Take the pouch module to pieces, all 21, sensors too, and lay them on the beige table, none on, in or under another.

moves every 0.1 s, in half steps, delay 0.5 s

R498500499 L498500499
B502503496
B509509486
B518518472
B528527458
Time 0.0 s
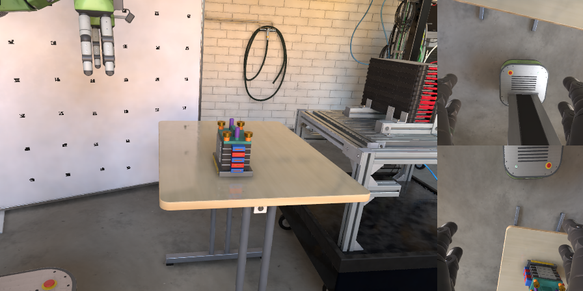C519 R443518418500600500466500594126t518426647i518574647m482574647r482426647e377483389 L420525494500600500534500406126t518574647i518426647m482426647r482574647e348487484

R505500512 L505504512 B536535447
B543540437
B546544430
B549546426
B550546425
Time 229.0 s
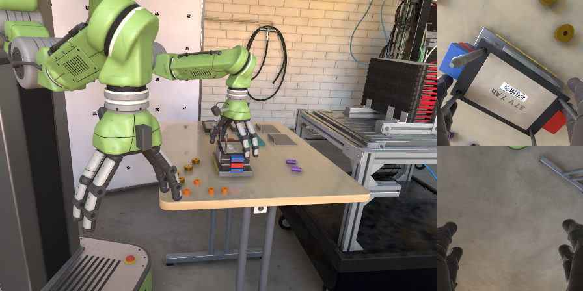C519 R472564363500600500574500567126t518426647i518574647m482574647r482426647e417519415 L518583485499600500436499577126t518579644i518422644m482422644r482578644e447522516

Li500510502m500510502r500489502
Lt500494501i500504501m500507501r500497501
L499498502t500502501i500511504m500503502r500488504
Lt500495503i500524507m500513505r500475507
Lt500485504i500537506m500527506r500462506
Lt500483503i500539505m500528504r500460505
L499500502i500540505m500520502r500460505
Li500539505m500516501r500461505
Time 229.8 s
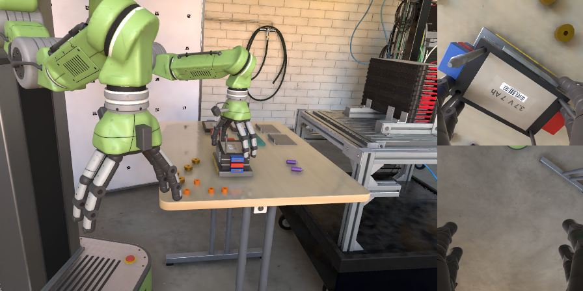C519 R472564363500600500574500567126t518426647i518574647m482574647r482426647e417519415 L518583485499600500436499577125t518567647i518426645m482432646r482574645e447522516

hold
hold
hold
Lt500506499i500523505r500477505
Lt500507498
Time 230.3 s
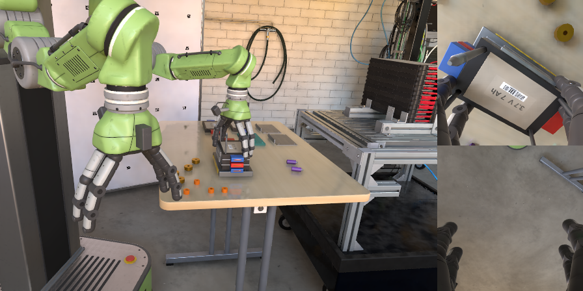C519 R472564363500600500574500567126t518426647i518574647m482574647r482426647e417519415 L518583486500600500436500577118t519563649i518428646m482445651r482572646e447522516

Lt500508497
Lt500507498i500522505m500513502r500474506
Lt500503499m500512501
Li500513503r500483505
Lt500502500
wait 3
L497492503
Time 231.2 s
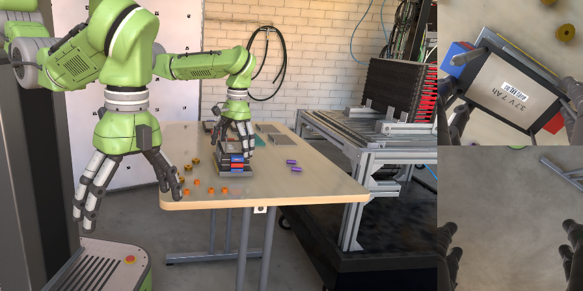C519 R472564363500600500574500567126t518426647i518574647m482574647r482426647e417519415 L518583485500600500436500577126t519574646i518429647m482447651r482575645e447522516

L497478503
L497448503
L497420503
L497398503
L497396503
L499430502500502500500
L499472502
L499496502
hold
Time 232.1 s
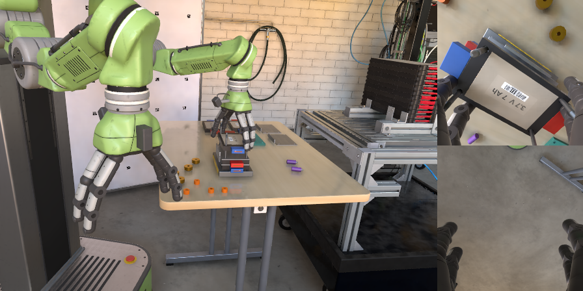C519 R472564363500600500574500567126t518426647i518574647m482574647r482426647e417519415 L518574485500600500436500576126t519575646i518429646m482447651r482574645e447519516

L500496506
L503486531
L510476563
L512480601500498500500
L510490626
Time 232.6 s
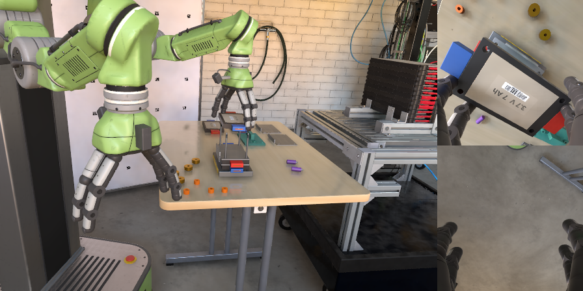C519 R471564363500600500574500567126t518426647i518574647m482574647r482426647e417519415 L518560485500600500436500577126t519575646i518430647m482448652r482575645e448512516

L502496638500498500500
L496502635500498500500
L489524629502496501500
L485552615
L484588588503496500500
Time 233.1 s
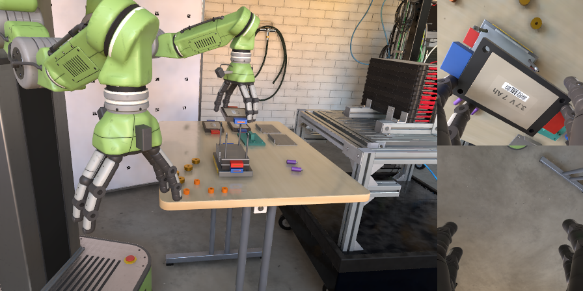C519 R472564363500600500574500567126t518426647i518574647m482574647r482426647e417519415 L520557497500600500436500577126t519575646i518430647m482448652r482575645e448511520

L485612561
L487624541501498498500
L491618529501498498500
L494592516
L496560507
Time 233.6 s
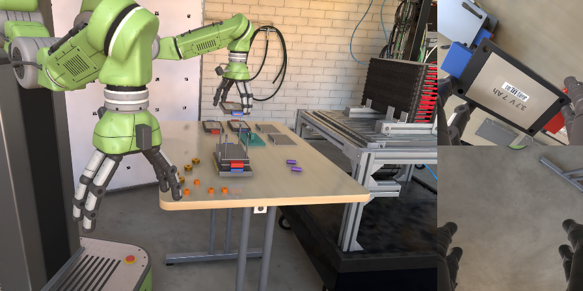C519 R472564363500600500574500567126t518426647i518574647m482574647r482426647e417519415 L518562530499600499434500575126t519575646i518430647m482448652r482575645e443516530

L497532500
L497518500
L498506499
Lt500505498m500507500
Lm500507501
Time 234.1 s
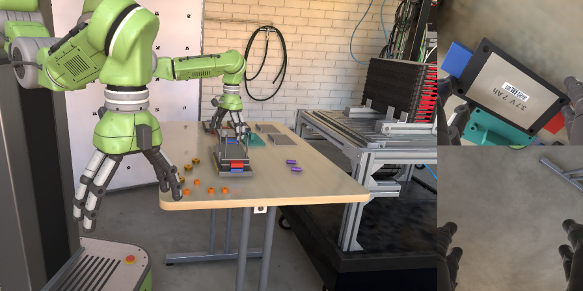C519 R472564363500600500574500567126t518426647i518574647m482574647r482426647e417519415 L516590540499600499433500574126t519575646i518430647m482448652r482575645e440528532

hold
Li500509502m500505501r500491503
L497506500t500499500i500503501m500502500r500497501
Li500499500m500499500r500501500
Lt500499500i500498500
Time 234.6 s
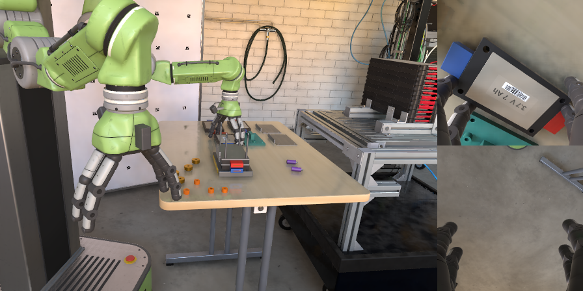C519 R471564363500600500574500567126t518426647i518574647m482574647r482426647e417519415 L516595541501600500433501574126t519576646i518430647m482448651r482575645e439529532

L498500499t500502499i500498500m500498500r500501500
L498482499t500503499i500498500m500497501r500501500
L498462499t500505497i500493498m500488499r500505498
L497466500t500503498i500492497m500480495r500504498
L497484500t500500499i500494497m500480493r500502499
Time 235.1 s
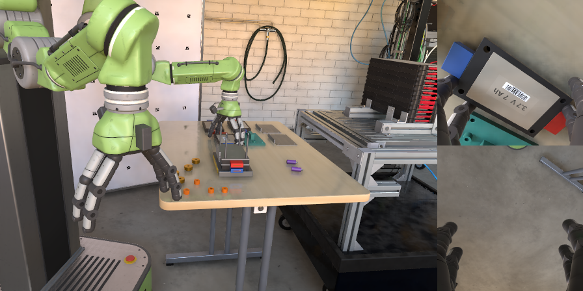C519 R471564363500600500574500567126t518426647i518574647m482574647r482426647e417519415 L516595541501600499433501574126t519579645i518430647m482448651r482577644e439529532

Lm500485494
Lt500498501m500491496r500499501
Lm500495497r500499500
Lm500497498
hold
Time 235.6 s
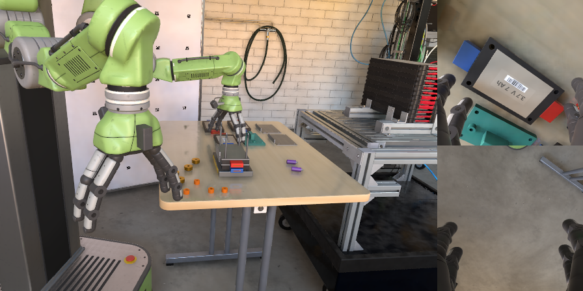C519 R472564363500600500574500567126t518426647i518574647m482574647r482426647e417519415 L516590541500600500433500574126t519583642i518423645m482437650r482581643e439528532

L499482492500494500500t500491504i500505503m500506503r500492504
L501454477498486499500t500486504i500511504m500511504r500488504
L503428456497474497500i500512503m500510503
L503418432495462496500i500511501m500510501r500490501
L501414412495450496500i500511500m500511500r500489500
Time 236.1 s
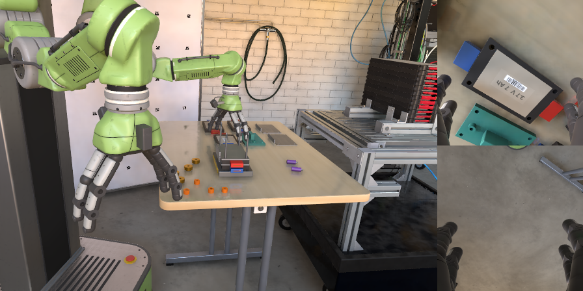C519 R472564363500600500574500567126t518426647i518574647m482574647r482426647e417519415 L516589541500600500433500574126t519581643i518420643m482421644r482581643e439528532

L497416401497442495500i500512500m500512500r500488500
L489428394497440495500t500496500i500512500m500511500r500488500
L483444387497438495500t500491499i500512500m500512500r500488500
L472464380497440495500t500490499i500512500m500512500r500488500
L464484378497446495500t500490500i500512500m500512500r500488500
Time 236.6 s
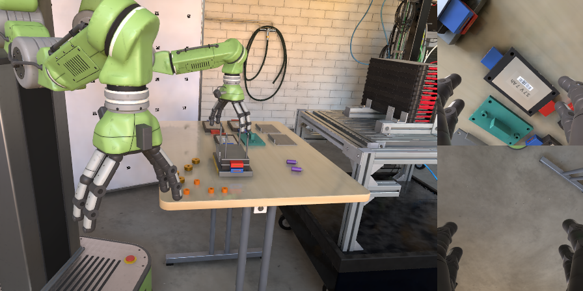C519 R472564363500600500574500567126t518426647i518574647m482574647r482426647e417519415 L517577532502600499421503561119t519567647i518432647m482432647r482568647e439523530

L458498389497456495500t500491500i500512500m500512500r500488500
L461502407498466496500t500491500i500512500m500512500r500488500
L469502437498480499500t500491500i500512500m500512500r500488500
L485502472498492499500t500490500i500512500m500512500r500488500
Lt500490500i500512500m500512500r500488500
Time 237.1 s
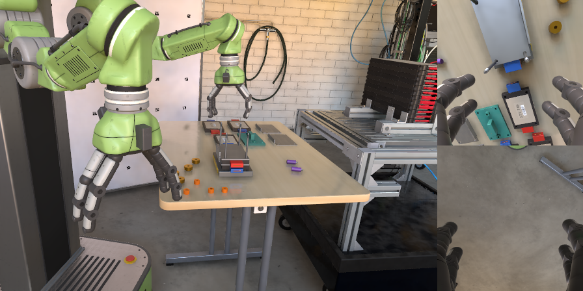C519 R472564363500600500574500567126t518426647i518574647m482574647r482426647e417519415 L514561504509600500401509513093t519559647i518450647m482450647r482550647e436513524

Lt500489500i500512500m500512500r500488500
Lt500488500i500511500m500511500r500489500
Lt500488500i500505500m500505500r500495500
L499506502t500488500i500504500m500505500r500496500
L497532500t500488500
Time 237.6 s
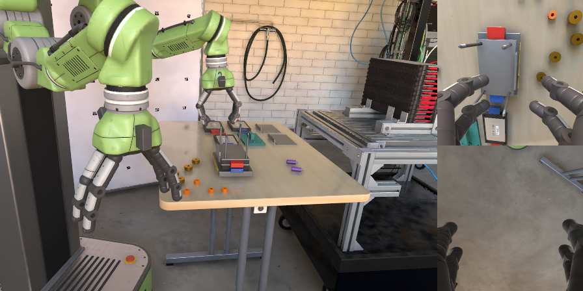C519 R472564363500600500574500567126t518426647i518574647m482574647r482426647e417519415 L507561484512599502402512487061t519545647i518467647m482467647r482533647e433511520

L496564502t500497499i500508498m500508498r500492498
L497588503t499500500i500501500m500501500r500499500
L499590502t500498500i500502500m500501500r500498500
L499570502t500490498i500508497m500508497r500491497
L499542502t500499500i500498500m500498500r500502500
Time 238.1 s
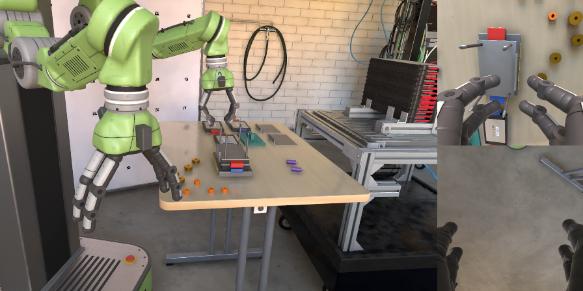C519 R472564363500600500574500567126t518426647i518574647m482574647r482426647e417519415 L507561484512599501402512488031t519527647i518480647m482480647r482520647e433512520

L497516503t500499501
Lt500502501i500494502e502518501
Le500516500
L499500502
hold
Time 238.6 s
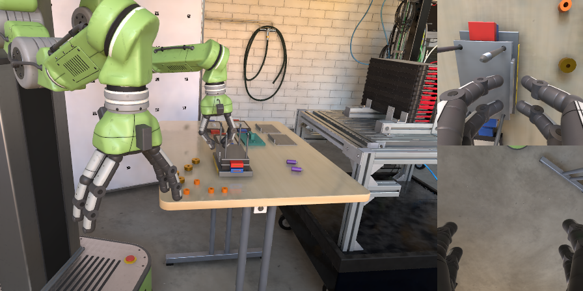C519 R472564363500600500574500567126t518426647i518574647m482574647r482426647e417519415 L507580484511599502401512488018t518519646i518485646m482485646r482515646e432519521

Lt500496500i500504500m500503500r500497500
Lt500495500i500505500m500504500r500496500
Lt500495500i500505500m500504500
Lt500495500i500505500m500504500r500496500
Lt500495500i500505500m500504500r500496500
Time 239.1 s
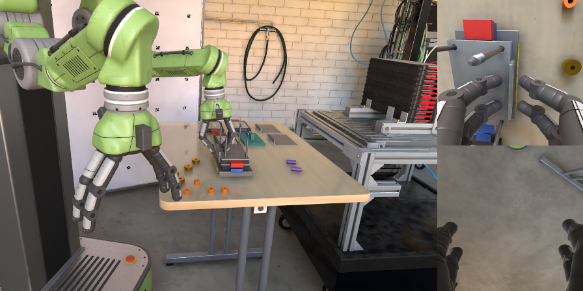C519 R471564363500600500574500567126t518426647i518574647m482574647r482426647e417519415 L507583484512599501402512488020t518518647i518482647m482482646r482518646e432522521

Lt500495500i500505500m500504500r500496500
Lt500495500i500505500m500504500r500496500
Lt500497500i500505500m500504500r500496500
Lt500500499i500501499m500504500r500496500
Lt500501499m500505500r500495500
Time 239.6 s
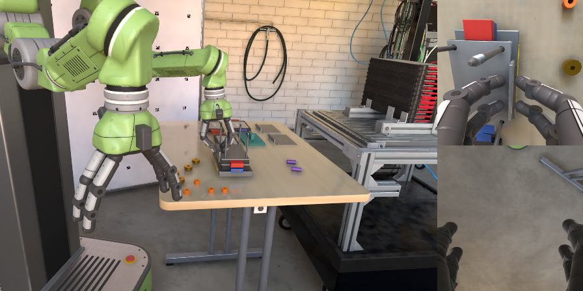C519 R472564363500600500574500567126t518426647i518574647m482574647r482426647e417519415 L507583484512599501402512488009t518512647i518487647m482486646r482514646e432522521

Lt500492496i500511495m500508496r500492496
Lt500482492i500524488m500521489r500480489
Lt500475487i500534479m500532479r500469479
Lt500476486i500535477m500533478r500468479
hold
Lm500532479r500469480
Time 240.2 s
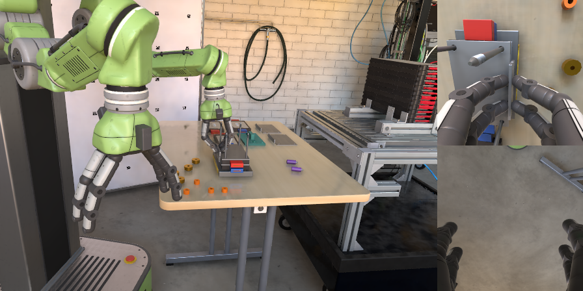C519 R472564363500600500574500567126t518426647i518574647m482574647r482426647e417519415 L507583484512599501402512488003t518509647i518491647m482492647r482509647e432522521

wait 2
L499490502e500486500
L497478500500500497500e497482500
L497452500e497482500
L499426502
L500402500
Re500498500 L499400502e514480493
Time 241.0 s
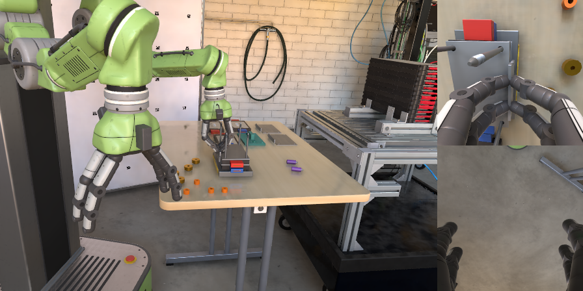C519 R472564363500600500574500567126t518426647i518574647m482574647r482426647e417519415 L507583484512599501402512488000t518506646i518493646m482493646r482507645e432522521

L499432502e511492493
Le508498496
hold
Li500535477r500470481
L503496505
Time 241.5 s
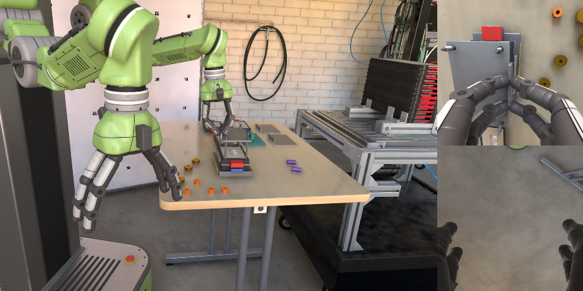C519 R472564363500600500574500567126t518426647i518574647m482574647r482426647e417518415 L506566484514599501402514488000t518506646i518493646m482493646r482507645e431516521

L526486519
L554476535
L586480554
L605494567
L616510574
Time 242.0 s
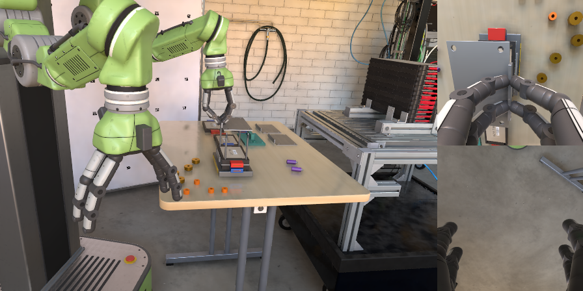C519 R472564363500600500574500567126t518426647i518574647m482574647r482426647e417518415 L507561484513599501402513488000t518506646i518493646m482493646r482507645e433515520

L614526572
L605548567
L598568564
L590582560
L587588558
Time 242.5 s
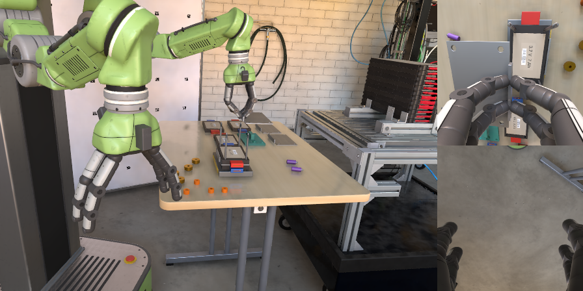C519 R472564363500600500574500567126t518426647i518574647m482574647r482426647e417518415 L525558496512599501402512488000t518506646i518493646m482493646r482507645e444512519

L581592552
L572592545
L547576531
L523556516t500476486i500536476m500531480r500471482
L505532504
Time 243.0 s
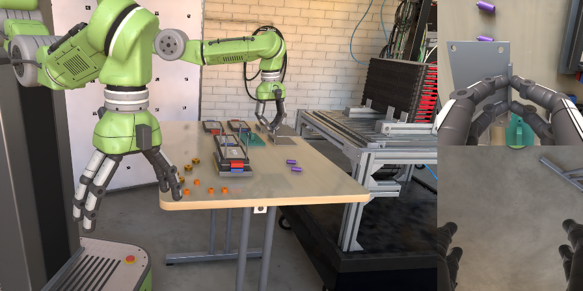C519 R472564363500600500574500567126t518426647i518574647m482574647r482426647e417518415 L552574512511599501401511488000t518506646i518493646m482493646r482507645e466512522

L498518499
hold
hold
hold
hold
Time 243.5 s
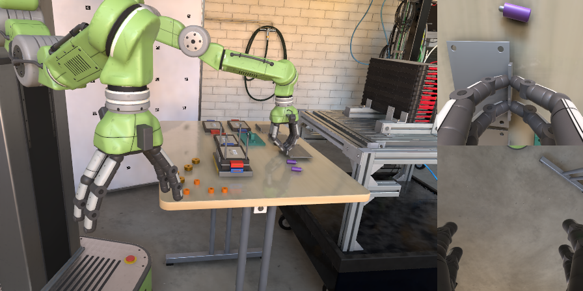C519 R472564363500600500574500567126t518426647i518574647m482574647r482426647e417518415 L565593521512599501401512488000t518506646i518493646m482493646r482507645e483508525

hold
hold
hold
hold
L497498500
hold
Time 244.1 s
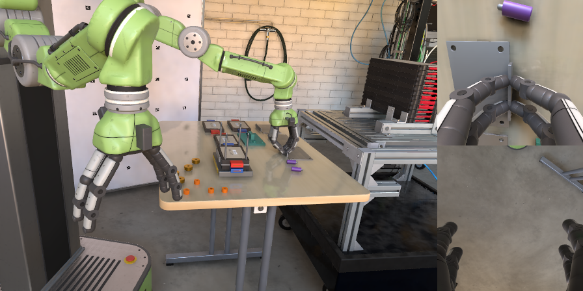C519 R472564363500600500574500567126t518426647i518574647m482574647r482426647e417518415 L565595521513599501402513488000t518506646i518493646m482493646r482507645e483509525

hold
Lt500487494i500520490m500517492r500485493
L497498500t500501500i500501500m500501500r500499500
Li500499500m500499500r500501500
L497498500t500501500i500499500m500499500r500501500
L497492500t500501499i500499499m500499499r500501499
L496478499500502500500t500502499i500498499m500498499r500502499
L491452495500510500500t500510500i500491499m500491499r500509500
L483430486500522503500t500515501i500486500m500486500r500515501
L465416468500542506500t500518501i500483501m500482501r500519501e471502491
Re501500498 L449410449501560508500t500518501i500482501m500481501r500520501e466500485
L436412439503574513500t500518500i500482500m500481500r500519500
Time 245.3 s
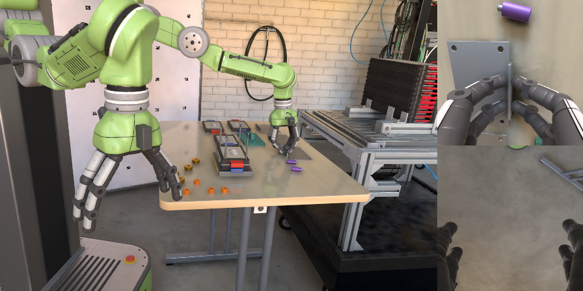C519 R472564363500600500574500567126t518426647i518574647m482574647r482426647e417518415 L565594520513599501402513488003t518509646i518490647m482490646r482509646e483509525

L434414432504582514500t500518500i500481500m500481500r500519500
L430428428505580512500t500518500i500481500m500481500r500519500
L425442424505574509500t500518500i500481500m500481500r500519500
L429466430505556509500t500518500i500481500m500481500r500519500
L441484443504540508500t500518499i500481499m500481499r500519499
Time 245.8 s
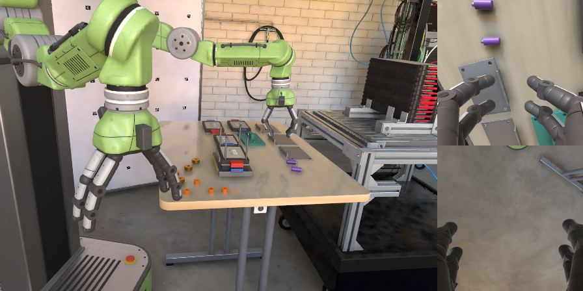C519 R471564363500600500574500567126t518426647i518574647m482574647r482426647e417517415 L557575512510599498403510521045t518531647i518470647m482470647r482531647e475510523

L465498468t500515500i500481499m500481499r500519499
L486500488500508503500t500514498i500483497m500483497r500517497
Lt500511497r500510497
Lt500508497r500504498
hold
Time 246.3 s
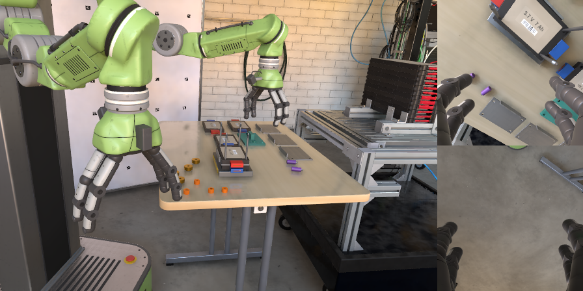C519 R472564363500600500574500567126t518426647i518574647m482574647r482426647e417518415 L540561494501600500432501573102t518560647i518442647m482441647r482559647e466508516

Lt500501500
B498499500
B489494500
Lt500499500 B475487500
B463481500
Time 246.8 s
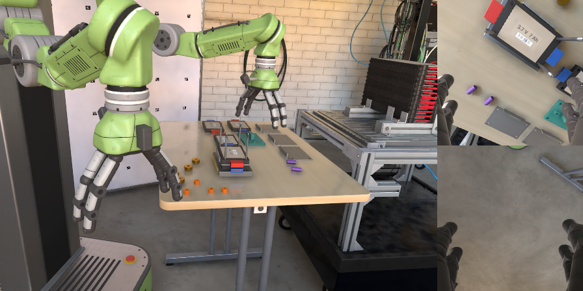C519 R472564363500600500574500567126t518426647i518574647m482574647r482426647e417518415 L537561491500600500436500577126t518579644i518422645m482422644r482578644e464508514

B460480500
B466483500
B479490500
hold
hold
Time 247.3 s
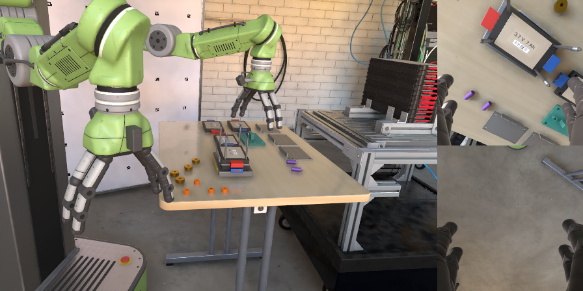C519 R466564361499600499574501568126t518426647i518574647m482574647r482426647e412518414 L531562490499600500436499577126t518579644i518422644m482422644r482578644e459508513

hold
hold
hold
hold
hold
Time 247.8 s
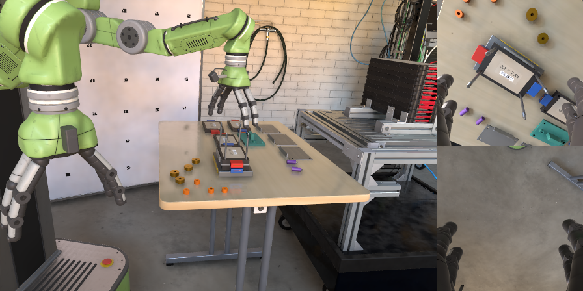C519 R451564356501600500574499567126t518426647i518574647m482574647r482426647e397518409 L516560485500600500436500577126t518578644i518422644m482422644r482578644e444508508

hold
hold
hold
L499532502
L497570500
